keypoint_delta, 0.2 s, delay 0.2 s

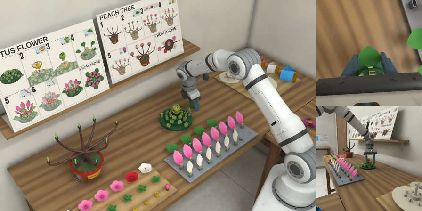R 184 1130 1395, 24 96 10, 38 0 -93, 51. Camera 1188, 0 63 78, 100 -1 0

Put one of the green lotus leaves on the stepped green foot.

R501516501499500495494501503
